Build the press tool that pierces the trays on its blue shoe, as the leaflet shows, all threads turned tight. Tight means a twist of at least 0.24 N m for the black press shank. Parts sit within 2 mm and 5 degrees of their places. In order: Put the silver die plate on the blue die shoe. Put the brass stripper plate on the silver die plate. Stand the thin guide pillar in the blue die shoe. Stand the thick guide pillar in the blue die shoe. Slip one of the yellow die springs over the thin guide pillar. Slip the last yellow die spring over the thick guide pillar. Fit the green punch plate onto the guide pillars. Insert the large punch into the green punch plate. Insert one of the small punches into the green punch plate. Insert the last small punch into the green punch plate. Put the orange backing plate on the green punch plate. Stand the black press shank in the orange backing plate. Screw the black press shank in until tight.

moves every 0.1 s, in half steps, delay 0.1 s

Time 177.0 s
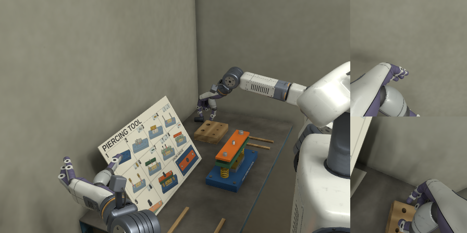C527 R524671589488599496431495572023t515521624i516573625m506543574r490540566l479539560e617635531 L447609417496487599600498504096t515512623i521394624m504394625r487393622l472396602e495680322

R501520562493538510500
R501520562495538511500
R500520561496538513500
R500520561496536513500
R500520561497538511500
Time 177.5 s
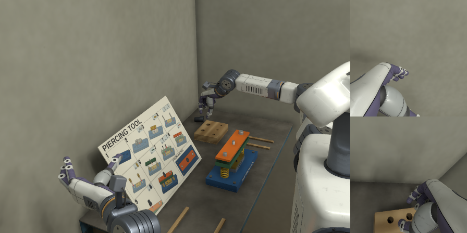C527 R524677607475597496462494592023t515521624i516573625m506543574r490540566l479539560e611632533 L447609417496487599600498504096t515512623i521394624m504394625r487393622l472396602e495680322

R500520561497538511500
R498520559499538513500
R500520561499538513500
R498520559502538513500
R498520559502538513500
